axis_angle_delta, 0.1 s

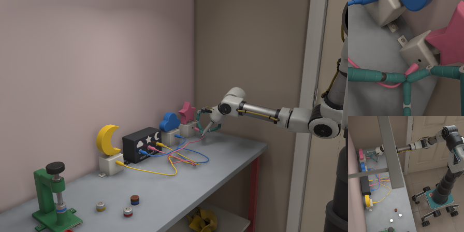R 671 -493 25, 69 -16 -71, 14 -93 35, 3, tips 0 -7 167, 7 4 166, -6 6 169. Base. Camera 36 719 520, 52 -81 -29, -85 -53 -2

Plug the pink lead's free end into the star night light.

position: 0.4 -0.1 -0.5; rotation: 0.02 0.02 -1.00 2.7; gripper: 0.0; thumb: 0.0 0.3 -0.2; index: -0.1 -0.1 -0.1; middle: 0.6 -0.6 -0.5
base: 0.0 0.0 0.0
